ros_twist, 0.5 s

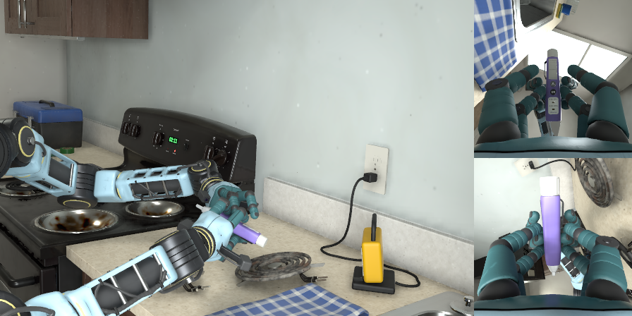R 518 254 173, 22 97 -4, -36 4 -93, 29, tips 19 -23 131, 19 23 131, -19 21 130, -19 -20 130. L 533 275 168, 50 -85 -18, 33 -1 95, 38, tips 19 27 131, 19 -27 131, -19 -17 134, -19 17 134. Camera 688 -821 514, -15 97 -19, 99 16 4

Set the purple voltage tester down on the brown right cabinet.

right_twist: {linear: {x: -0.008, y: -0.039, z: 0.001}, angular: {x: 0.00, y: 0.00, z: 0.00}}
right_gripper: {position: 0.029}
right_thumb: {thumb_x: 0.000, thumb_y: 0.000, thumb_z: 0.000}
right_index: {index_x: 0.000, index_y: -0.003, index_z: 0.000}
right_middle: {middle_x: 0.000, middle_y: 0.002, middle_z: 0.000}
right_ring: {ring_x: 0.000, ring_y: -0.005, ring_z: 0.001}
left_twist: {linear: {x: 0.005, y: 0.026, z: 0.000}, angular: {x: 0.01, y: 0.00, z: -0.01}}
left_gripper: {position: 0.038}
left_thumb: {thumb_x: 0.000, thumb_y: 0.000, thumb_z: 0.000}
left_index: {index_x: 0.000, index_y: 0.000, index_z: 0.000}
left_middle: {middle_x: 0.000, middle_y: 0.000, middle_z: 0.000}
left_ring: {ring_x: 0.000, ring_y: 0.000, ring_z: 0.000}
